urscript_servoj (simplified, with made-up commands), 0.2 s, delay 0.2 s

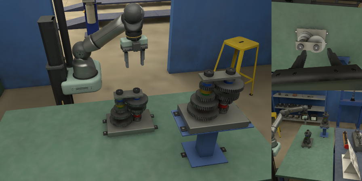R joints 11 58 -103 83 59 105 161, 305 -438 328, 0 0 -100, 99 13 0, 60. Torso joints 477. Base. Camera 170 -1362 797, 12 83 -55, 99 -16 -2
servoj([0.1905, 1.0059, -1.8037, 1.4456, 1.0232, 1.8311, 2.8022])
rq_move(117)
set_torso([0.477])
set_base([0.000, 0.000, 0.0000])

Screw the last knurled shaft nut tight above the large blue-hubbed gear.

servoj([0.1843, 0.9946, -1.8055, 1.4367, 1.0049, 1.8379, 2.7925])
